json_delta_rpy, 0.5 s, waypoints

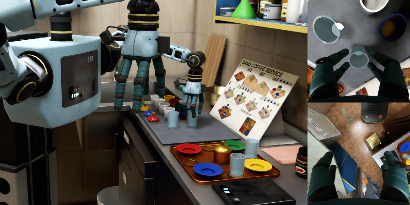R 423 -265 334, 0 0 -100, 0 100 0, 112, tips 19 -66 131, 19 66 131, -19 66 131, -19 -66 131. L 317 536 71, 0 0 -100, 11 99 0, 42, tips 19 29 131, 19 -30 131, -19 -30 131, -19 30 131. Base. Camera 709 -939 526, -35 90 -27, 93 37 3

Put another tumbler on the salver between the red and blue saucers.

{"right": {"position": {"x": -0.5, "y": -0.2, "z": 0.1}, "thumb": {"thumb_x": 0.0, "thumb_y": 0.1, "thumb_z": 0.0}, "index": {"index_x": 0.0, "index_y": -0.1, "index_z": 0.0}, "middle": {"middle_x": 0.0, "middle_y": -0.1, "middle_z": 0.0}, "ring": {"ring_x": 0.0, "ring_y": 0.1, "ring_z": 0.0}}, "left": {"position": {"x": 0.4, "y": -0.1, "z": -3.9}, "rotation": {"roll": 0.1, "pitch": -0.1, "yaw": 0.0}, "grip": 0.22, "thumb": {"thumb_x": 0.0, "thumb_y": -9.4, "thumb_z": 0.0}, "index": {"index_x": 0.0, "index_y": 9.2, "index_z": 0.0}, "middle": {"middle_x": 0.0, "middle_y": 9.2, "middle_z": 0.0}, "ring": {"ring_x": 0.0, "ring_y": -9.3, "ring_z": 0.0}}, "base": {"forward": 0.1, "left": 0.0, "turn_left": 0.0}}
